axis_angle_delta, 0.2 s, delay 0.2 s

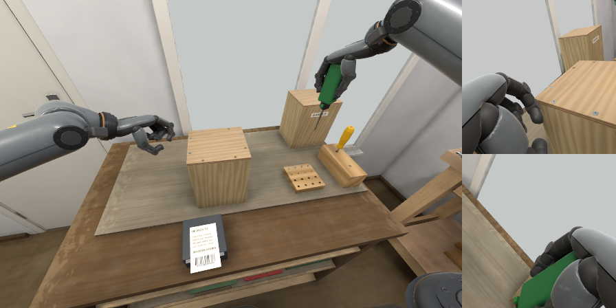R 576 -357 374, 2 -1 -100, 96 29 2, 35, tips 8 20 122, 26 69 124, 6 74 124, -15 76 121. L 539 125 253, -2 -46 -89, -82 52 -25, 8, tips 17 -30 107, 25 -64 109, 6 -44 75, -13 -40 66. Base. Head -8 43. Camera 133 -12 574, 73 -10 -68, -14 -99 0

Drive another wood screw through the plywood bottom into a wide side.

right position: -0.1 -2.5 -9.1; rotation: -0.93 -0.23 -0.30 0.2; gripper: 2.0; thumb: 1.0 4.7 -2.0; index: -0.2 -2.5 -0.9; middle: 0.0 -1.5 -0.4; ring: 0.1 -0.7 -0.1
left position: 0.0 0.1 0.0; gripper: 0.8; thumb: 0.0 0.1 0.1; index: 0.0 0.0 0.0; middle: 0.0 0.0 0.0; ring: 0.0 0.0 -0.1
base: 0.0 0.0 0.0
